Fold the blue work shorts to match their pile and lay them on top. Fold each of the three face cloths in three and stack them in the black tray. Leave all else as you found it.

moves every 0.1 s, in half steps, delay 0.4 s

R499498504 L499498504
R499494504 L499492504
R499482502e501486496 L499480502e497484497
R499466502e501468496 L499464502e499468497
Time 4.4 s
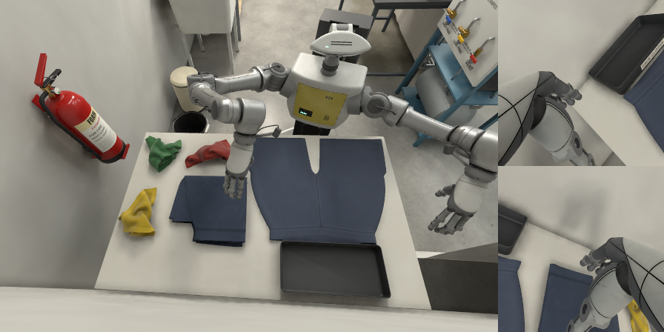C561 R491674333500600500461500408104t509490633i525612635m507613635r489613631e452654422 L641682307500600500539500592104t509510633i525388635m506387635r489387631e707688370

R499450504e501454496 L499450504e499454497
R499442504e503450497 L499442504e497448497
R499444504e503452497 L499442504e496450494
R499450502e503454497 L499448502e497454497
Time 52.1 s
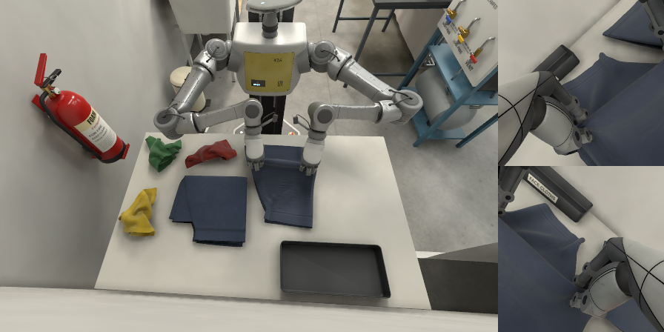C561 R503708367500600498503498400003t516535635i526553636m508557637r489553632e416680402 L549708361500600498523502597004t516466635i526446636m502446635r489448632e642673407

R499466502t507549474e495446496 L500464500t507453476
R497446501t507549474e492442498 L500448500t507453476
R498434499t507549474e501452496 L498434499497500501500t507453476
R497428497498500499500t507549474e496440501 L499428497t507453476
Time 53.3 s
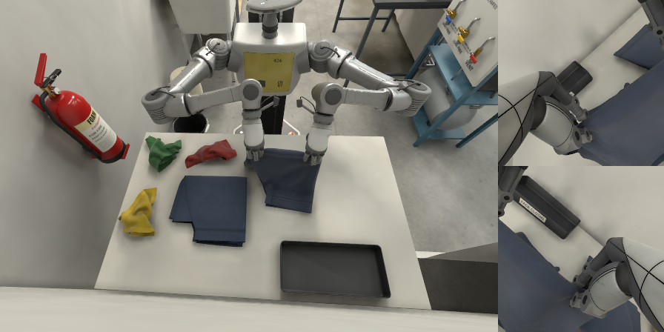C561 R503681364500600496503496400003t516535635i526553636m508557637r489553632e415653402 L549681358499600496523504597004t516466635i526446636m502446635r489448632e639656405

R474434477496498501500t507549474 L474434477496498501500t507453476
R465436472494498500500t507549474 L464434474494498500500t507453476
R458438468t507549474 L459438470493498502500t507453476
R452442466494500500500t507549474 L455444469493500502500t507453476m503514492
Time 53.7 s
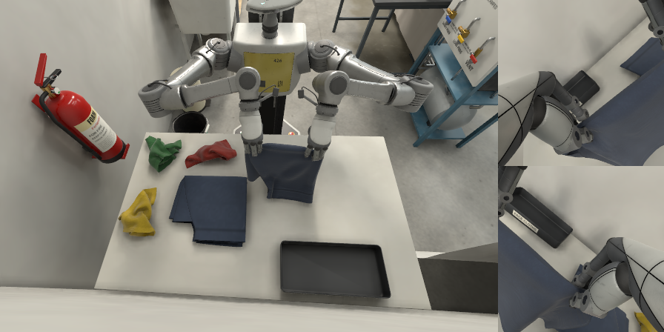C561 R501668360500600493503493400003t516535635i526553636m508557638r489553632e415646403 L547668354498600494523506597004t516466635i526446636m502446635r489448632e635650402

R451450463492498499500t507549474 L454452466493500502500t507453476
R451464463492498499500t507549474 L453462464493498502500t507453476m501515492
R451476463494498500500t507549474 L451474463493498502500t507453476m498516492
R449484463494500500500t507549474 L451484463494498500500t507452476
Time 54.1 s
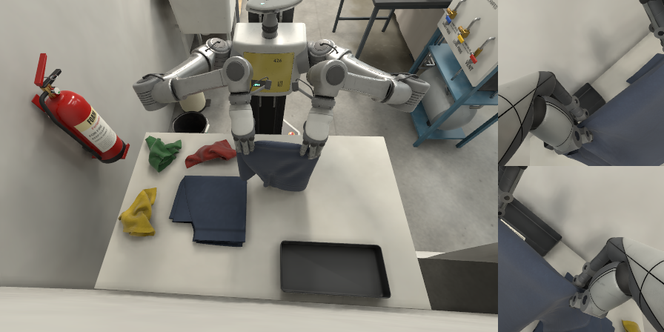C561 R493655353500600490504490401003t516535635i526553636m508557638r489553632e412641406 L539656348497599490522510597004t516466635i526446636m504445636r489447632e626644397

R447490462494500498500t507549474 L449490463494498500500t507452476
R443492461494500498500t507549474 L447492462494498500500t507452476e444496478
R440492458494498500500t507549474 L443494461493500502500t507452475e443494480
R436492456t507549474e477520512 L438492459493500502500t507452475m499517490
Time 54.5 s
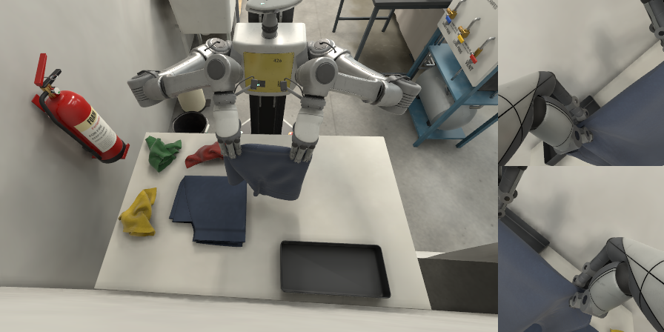C561 R483650344500599486505486401003t516535635i526553636m508557638r489553632e407641409 L529650339497599487521514597004t516465635i526446636m507445637r489446633e614642392

R434494456496498501500t507549474e483524507 L436494456493498502500t507453475
R433498453496498501500t507549474e482520509 L434496456t507453475
R434494451494498500500t507549474 L435496454495498503500t507452475
R435496454t507549474 L436496456493498502500t507452475
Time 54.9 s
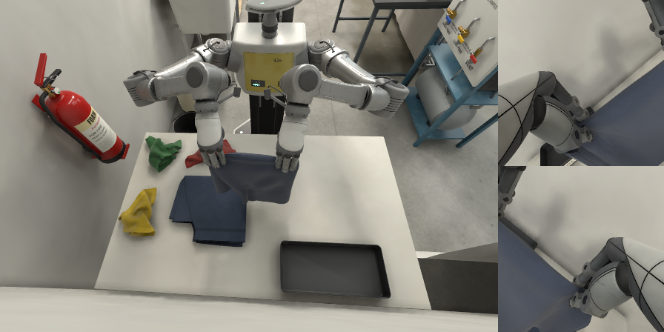C561 R471648335501598483506483402003t516535635i526553636m508557638r489553632e402644412 L517649331497599484520517596004t516465635i526446636m506444637r489446633e603640388

R437494455494500500500t507549474 L439496455t507452475
R439496453494500500500t507548474 L441496456493500502500t507452475
R444496453494498500500t507548474 L445498455493498502500t507452475
R448498454t507548474 L449498454493498502500t507453475
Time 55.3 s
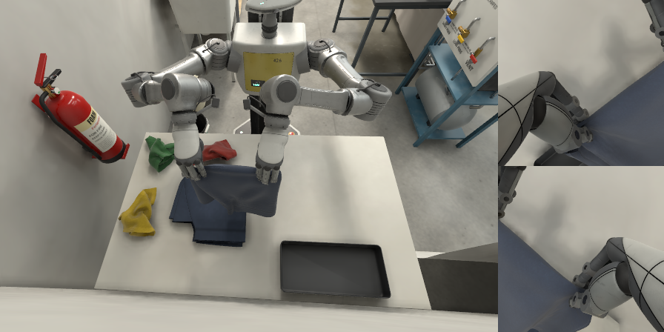C561 R457648325501598480507480402003t516536635i526553636m508557638r489553632e398646414 L503648321496598481519519596004t516465635i526446636m507444637r489446633e588639385

R453498456494500500500t507549474 L455496456493498502500t507453475
R457498457494500500500t507548474 L459500457493500502500t507453475
R462498456494498500500t507548474 L461500458491500501500t507453475
R465498457492498499500t507548474 L465500457491500501500t507453475
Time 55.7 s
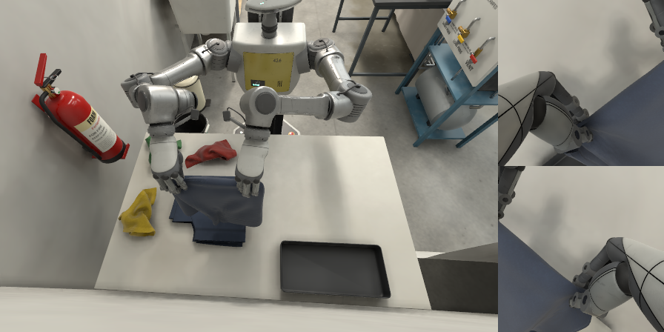C561 R445648315502597478508478403003t516536635i526553636m508557638r489553632e398648415 L491648311496598478518522596004t516465635i526446636m507444637r489446633e573638384

R467500458492500499500t507548474 L467502458491498501500t507453475
R470502461494500500500t507548474 L470502461491498501500t507453475
R476502465494500500500t507548474 L477502467493500502500t507453475
R484500472t507548474 L485502474493500502500t507453475
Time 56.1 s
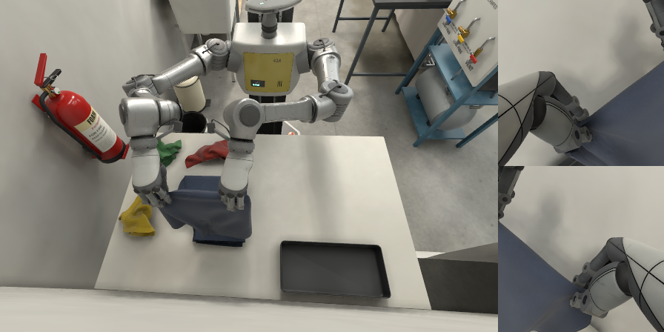C561 R436648305503597474508474404003t516536635i526554636m508557638r489553632e399649413 L483648302496597475517526595004t516465635i526445636m507444637r489446633e560638385

R489498482496500501500t507548474 L491500482t507453475
R496496492t507548474 Lt507453475
Rt507548474 L502498501497500501500t507453475
Rt507548474 Lt507453475
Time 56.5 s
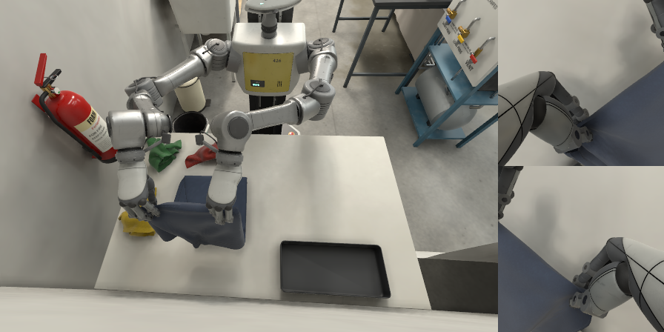C561 R431649297503596471508470405003t516536635i526554636m508557638r489553632e402650411 L477649295495596471517529594004t516465635i526445636m507444637r489446633e549639388

Rt507548474 Lt507453475
Rt507548474 Lt507453475
Rt507548474 L503498503t507453475
Rt507548474 Lt507453475
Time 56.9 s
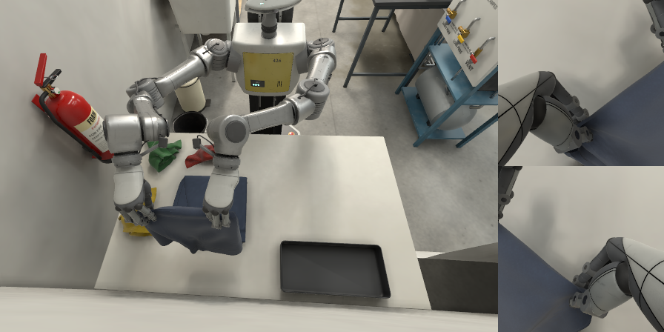C561 R430649296503595470508470405003t516536635i526554636m508557638r489553632e403650410 L476649293495595470516531594004t516465635i526445636m507444637r489446633e547639388

Rt507548474 Lt507453475
Rt507548474 Lt507453475
Rt507548474 Lt507453475
Rt507548474 Lt507453475
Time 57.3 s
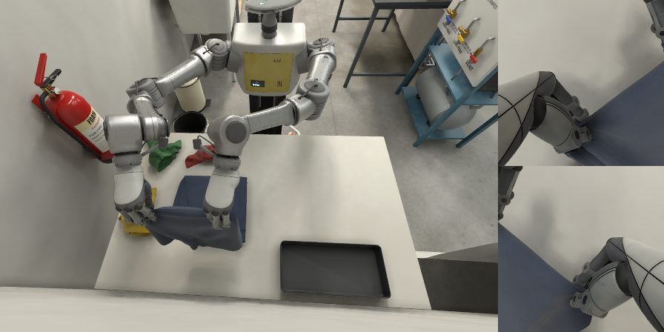C561 R430649296503595470508469405003t516536635i526554636m508557638r489553632e403650410 L476649293495595470516531594004t516465635i526445636m507444637r489446633e546639388

Rt507548474 Lt507453475
Rt507548474 Lt507453475
Rt507548474 Lt507453475
Rt507548474 Lt507453475
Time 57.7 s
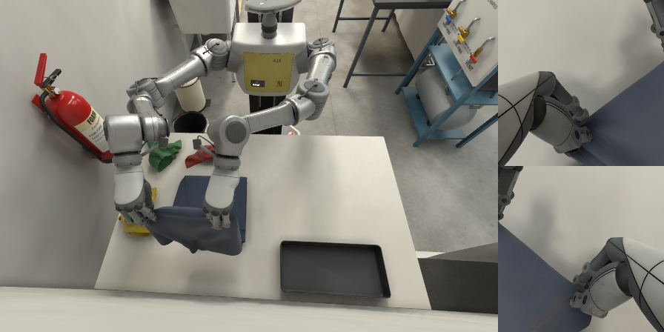C561 R430649296503595470508469405003t516536635i526554636m508557638r489553632e403650410 L476649293495595470516531594004t516465635i526445636m507444637r489446633e546639388

Rt507548474 Lt507453475
Rt507548474 Lt507453475
Rt507548474 Lt507453475
Rt507548474 Lt507453475
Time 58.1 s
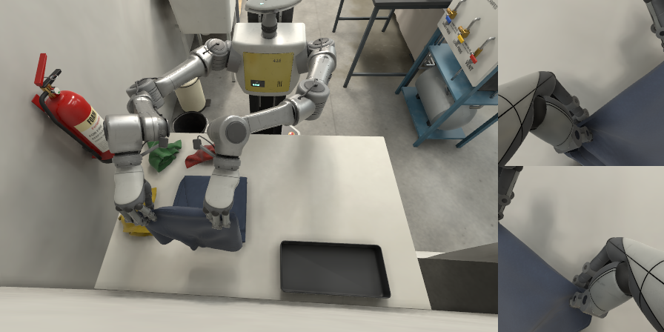C561 R430649296503595470508469405003t516536635i526554636m508557638r489553632e403650410 L476649293495595470516531594004t516465635i526445636m507444637r489446633e546639388

Rt507548474 Lt507453475
Rt507548474 Lt507453475
Rt507548474 Lt507453475
Rt507548474 Lt507453475
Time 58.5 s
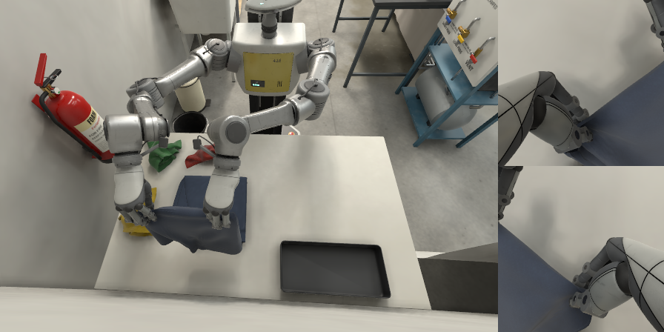C561 R430649296503595470508469405003t516536635i526554636m508557638r489553632e403650410 L476649293495595470516531594004t516465635i526445636m507444637r489446633e546639388

Rt507548474 Lt507453475
Rt507548474 Lt507453475
Rt507548474 Lt507453475
Rt507548474 Lt507453475
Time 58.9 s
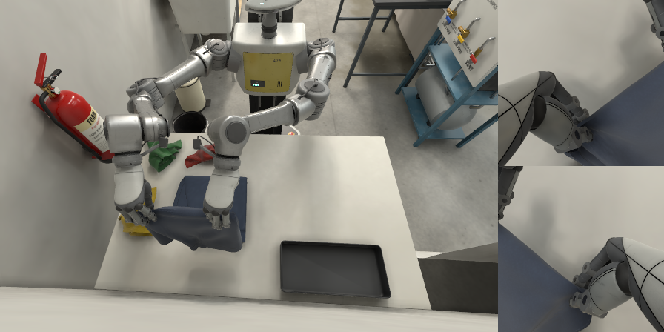C561 R430649296503595470508469405003t516536635i526554636m508557638r489553632e403650410 L476649293495595470516531594004t516465635i526445636m507444637r489446633e546639388

R503504505t507548474 L504504506t507453475
R503512505t507548474 L504512508t507453475
R502524507498500499500t507548474 L504524508t507453475
R503534509t507548474e484522510 L505534510497500501500t507453475e521520488
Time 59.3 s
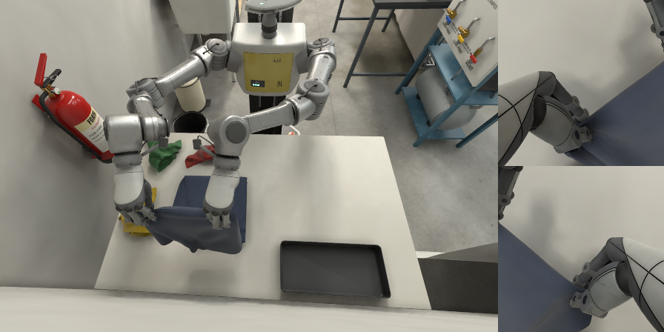C561 R430649296503595470508469405003t516536635i526554636m508557638r489553632e403650410 L476649293495595470516531594004t516465635i526445636m507444637r489446633e546639388

R502540513498500499500t507548474 L504542514t507453475
R503542516498498499500t507548474 L505542518497500501500t507453475
R504542520497498501500t507548474 L506542521497500501500t507453475
R503542524496500501500t507548474 L505542525497500501500t507453475
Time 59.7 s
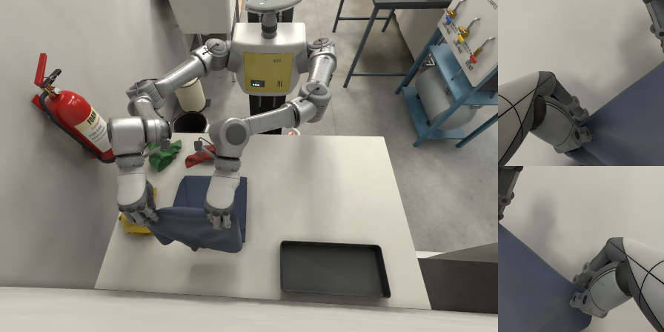C561 R430653296503595469508469405003t516536635i526554636m508557638r489553632e401652411 L476653294495595469516531594004t516465635i526445636m507444637r489446633e548641387

R504540528t507548475 L504542527497500501500t507453475
R502540532498500499500t507548475 L505540531t507453475
R504538535496500499500t507548474 L505538535497500501500t507453475
R505536537t507548474 L505536535496500501500t507453475
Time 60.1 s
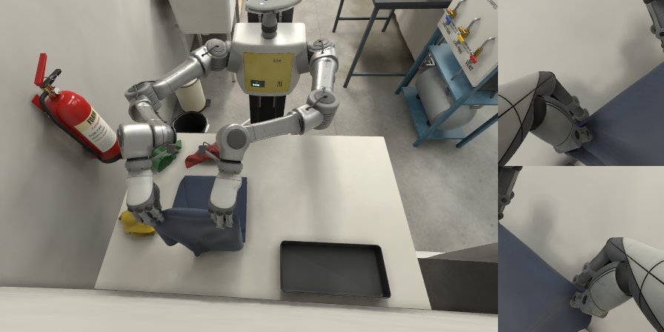C561 R430662299503594467509467406003t516536635i526554636m508557638r489553632e396658414 L476662297494594467516533593004t516465635i526445636m507444637r489446633e556646384

R505532537496500499500t507548475 L505534537t507453475e525524495
R504530539496498499500t507548475 L506530540496500499500t507453475e520518496
R504528541496498499500t507548475 L506528542496500501500t507453475
R505528544496500501500t507548475 L505528544t507453475
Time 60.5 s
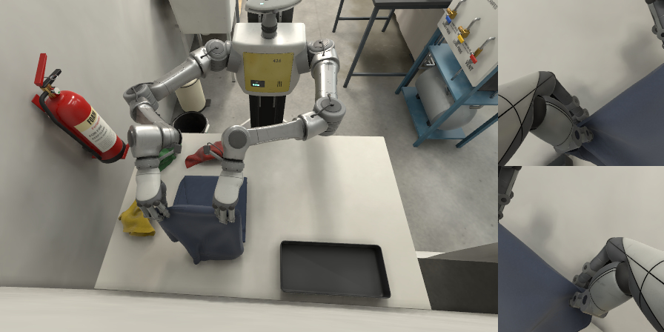C561 R430672306503593464508464407003t516536635i526554636m508557638r489553632e388666422 L476672303494593465515536592004t516465635i526445636m507444637r489446633e563655382

R504526545496500501500t507548475 L507526544497500501500t507453475
R504526545t507548475e476514536 L506526546496500501500t507453475
R502526545498500499500t507548475 L504526545t507453475
R505526544496500499500t507548475 L505528544497500501500t507453475
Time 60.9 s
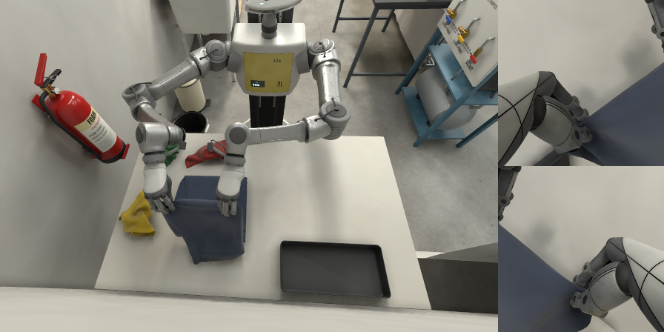C561 R431678314503592461508461408003t516536635i526554636m508558638r489553632e383671429 L477678311493592462515539591004t516465635i526445636m507444637r489446633e569659381

R505528544t507548475 L505528544497500501500t507453475
R505526544496498499500t507548475 L505526544496500501500t507453475
R502526545t507548475 L505524544t507453475e508516501
R504526545496500501500t507548475 L505526544498500499500t507453475e504514499
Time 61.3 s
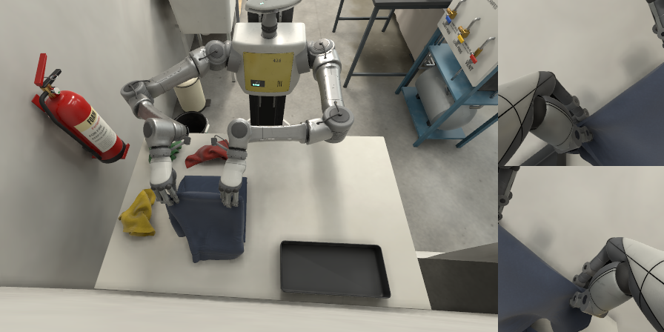C561 R431684323503591459508459409003t516536635i526554636m508558638r489553632e378674436 L478684320493591459515541590004t516465635i526445636m507444637r489446633e572664381

R505526544t507548475 L505526544496500499500t507453475e504518501
R504528541498500499500t507548475 L505530544496500501500t507453475e504528501
R504526541496500499500t507548475 L505526544t507453475e504524501
R504532541496500499500t507548475 L506532542497500501500t507453475e504526501
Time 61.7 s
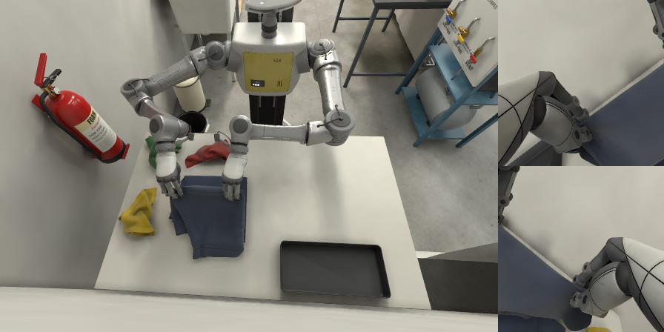C561 R432689330504590457508457410003t516536635i526554636m508558638r489553632e375677442 L478689327492590457515544589004t516465635i526445636m507444637r489446633e574667381

R504528541496500501500t507548475 L504528541496500501500t507453475
R504530541496498501500t507548475 L504532541496500501500t507453475
R504530539t507548475 L504532539496500501500t507453475
R504530535496500499500t507548475 L504528535t507453475
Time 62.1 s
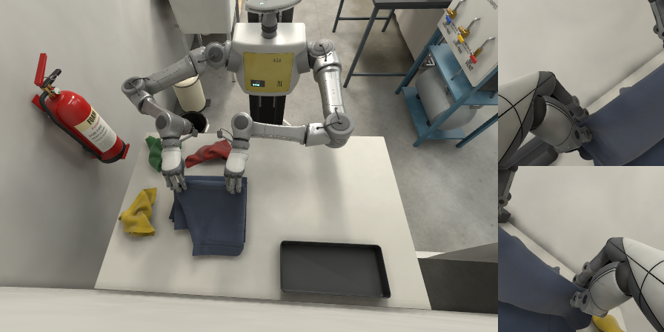C561 R432696339504589454508454412003t516536635i526554636m508558638r489553632e371682451 L479696337492589454515546587004t516464635i526445636m507444637r489446633e576672381

R504524528t507548475 L504524528498500499500t507453475
R503520522498500499500t507548475 L503518522498500499500t507453475
R504510514t507548475 L503510516t507453475
Rt507548475 Lt507453475
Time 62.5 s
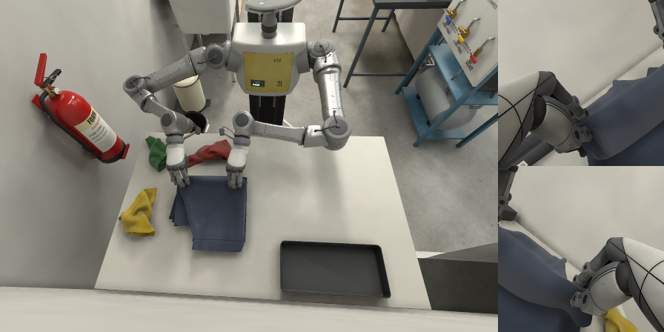C561 R433702347504587451508451413003t516536635i526554636m508558638r489553632e369686458 L479702344492587452514549586004t516464635i526445636m507444637r489446633e576678381

R501498503t507548475 Lt507453475
Rt507548475 Lt507453475
Rt507548475 Lt507453475
Rt507548475 Lt507453475
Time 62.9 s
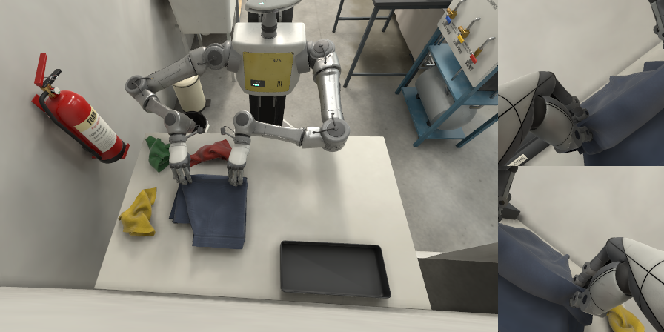C561 R433705350505587451508450414003t516536635i526554636m508558638r489553632e369688461 L479705347492587451515550585004t516464635i526445636m507444637r489446633e575680382

Rt507548475 Lt507453475
Rt507548475 Lt507453475
Rt507548475 Lt507453475
R503498505t507548475 L503500503t507453475
R502502507t507548475 L502504507t507453475
R501506511497500501500t507548475 L503508511t507453475
R501510515t507548475 L501510515497500501500t507453475e500502500
R500514519498500499500t507548475 L502512520t507453475e502506501
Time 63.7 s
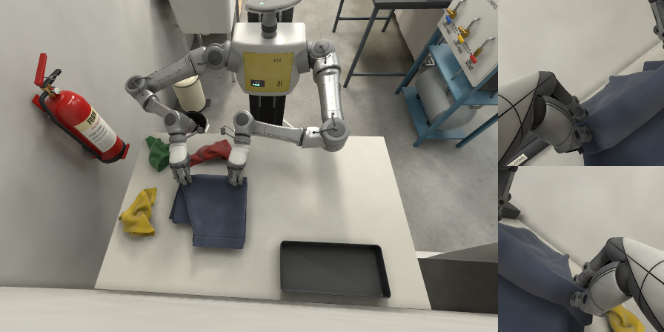C561 R433705350505587451508451413003t516537635i526554636m508558638r489553632e369688461 L479705347492587451515550586004t516464635i526445636m507444637r489446633e575680382

R502516521t507548475 L503516522t507453475
R501516523498500499500t507548475 L503518522498500499500t507453475
R503518522t507548474e495510522 L503518522t507453475
R502518521497500501500t507548474 L503518522497500501500t507453475
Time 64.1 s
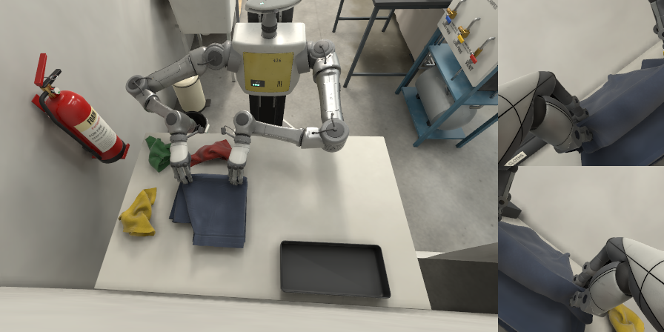C561 R433708352504586450508450414003t516537635i526554636m508558638r489553632e368690463 L479708349491586450514551585004t516464635i526445636m507444637r489446633e575681382

R502518520497500501500t507548474 L502518520497500501500t507453475
R503516518t507548474 L503516518t507453475
R502512513498498499500t507548474 L502512513498500499500t507453475
R503508511t507548474 L503510511t507453475
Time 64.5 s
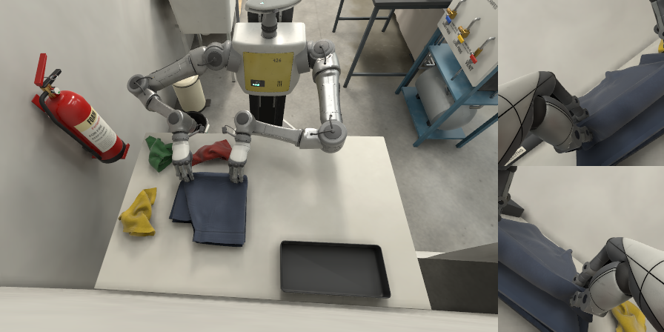C561 R433711356505586449508449414003t516537635i527555636m508558638r489553632e368692467 L479711353492586449515551585004t516464635i526445636m507444637r489446633e574684382

R502504507498500499500t507548474 Lt507453475
Rt507548474 Lt507453476
Rt507548474 Lt507454476
Rt507548474 Lt507454476
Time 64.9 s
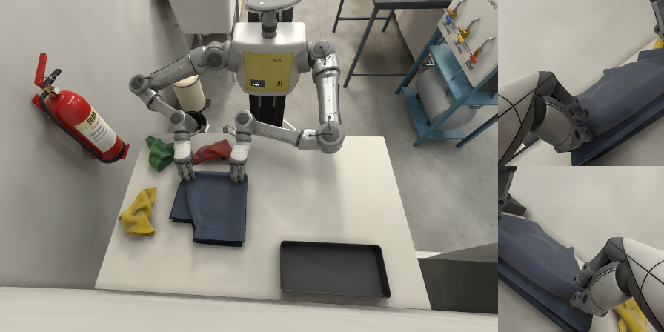C561 R433715359505585447508447415003t516537635i527555636m508558638r489553632e368695471 L479715356491585448514553584004t516464635i526445636m507444637r489446633e574687383

Rt506545477i492475487m497481490r500500499 Lt506456478i492526487m498516491r500501499
Rt503528488i496490495m498495494r499509501 Lt503473489i496511494m499504495r500492500
Rt499500498i500512500m499511497r500522502 Lt499499498i500489499m499488498r500481499
Rt498486499i500520500m499516498r500523500 L504500501499500502500t498513500i500480500m499483499r500478499
R502498501t497482500i499522499m499517498 Lt497518501i499478499m499483499
Rt498485500m499512499r500507498 L502498501t497516500i499485499m500487499r500492499
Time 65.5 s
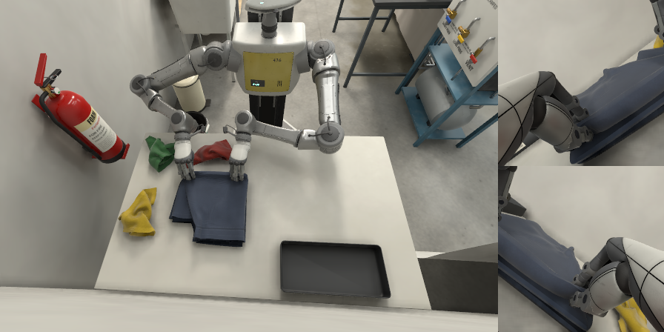C561 R433715359505585447508447416004t516537635i526555636m508558638r489553632e368696471 L479715356492585448514553584004t516464634i526444636m507443637r489445633e574688383

Rt499495500i499505499m500505500 Lt499505500i499496499m500495500
Rt500500501i500499500 Li500501500
Rt500501500i500498500m500499500 Lt500498500
Rt500501500m500499500
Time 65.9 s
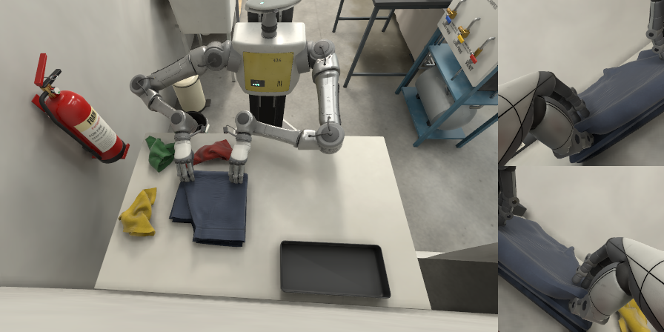C561 R433715359505585447508447416031t515527634i526575636m507574635r489576632e368696471 L480715356491585448514553584032t515473634i525425636m506426636r489423632e574688383

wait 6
R501496503 L503496503
R502492507 L503492505
R503486509502500501500 L503486509503500499500
R504478514504500501500 L502478513
R503468516506500500500 L503468516504500499500e495480496
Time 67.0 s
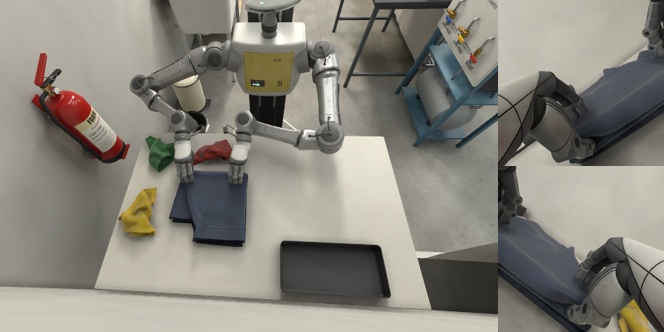C561 R433715359505585447508447416040t514522634i525579635m506579635r489579631e368696471 L479715356491585448514553584041t514478634i525421635m506421636r489420631e574688383

R503460518508500501500 L503462518509500499500e496474494
R501452517512500502500 L505452518511502497500
R499446516516500503500 L507448517516502497500
R496440513520500502500 L510442514520502496500
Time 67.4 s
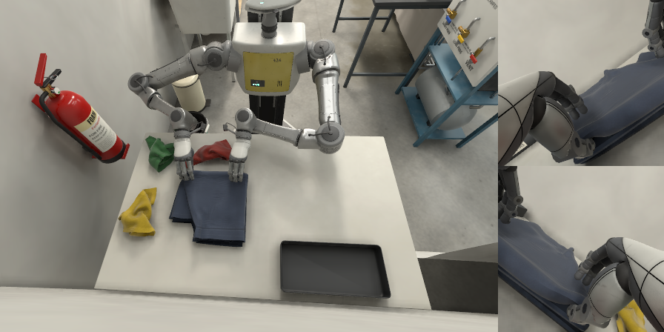C561 R433711361505586449508449414040t514522634i525579635m506579635r489579631e367691471 L480711358491586450514551585041t514478634i525421635m506421636r489420631e573686383

R494438513525500502500 L513440512525502495500e506456494
R492442512527500502500 L513442511525504495500e511440493
R494450513522500503500 L514450509520502496500e513428494
R497464510516500503500 L510464507515502499500e514440496
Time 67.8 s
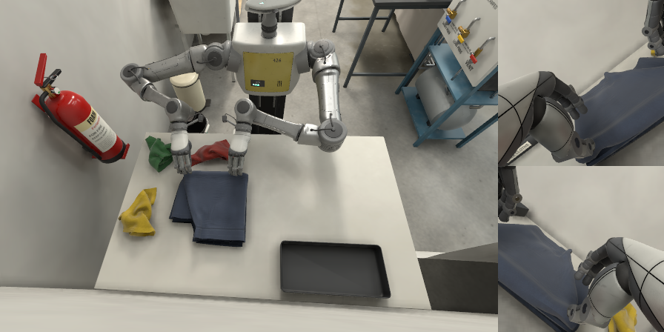C561 R433702365504591459508458409040t514522634i525579635m506579635r489579631e365675470 L481702362493591459516541590040t514478634i525421635m506421636r489420631e573680382

R498480506508500501500 L506480506e508464496
L503492503
L502498501500500500500
hold
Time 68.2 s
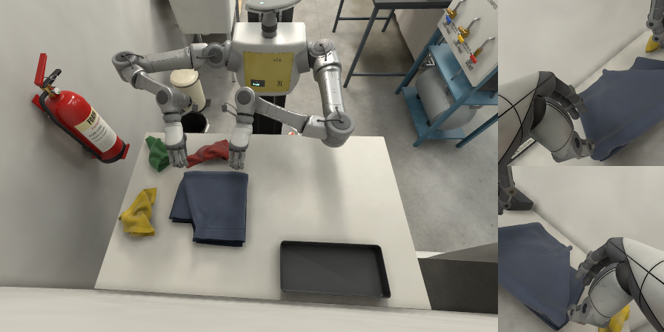C561 R431693367502596472509472404040t514522634i525579635m506579635r489579631e365663469 L483693364495596472519528594040t514478634i525421635m506421636r489420631e575671381

R501498503500498500500t500503500i500497500m500497500r500497500 L503498505t500498500i500502500m500503500r500502500
R497498501502492501500t500507499i500496499m500498499 L501498511503502499500t500497500i500501500m500501500r500503500e501488498
R493498502504484501500t500501500i500499500m500499500r500499500 L500498521504504499500t501485497i499508498m500505498e502478501
R489498503506476502500t500501500i500499500r500499500 L497498528504506499500t500499500i500502500m500501500e502466501
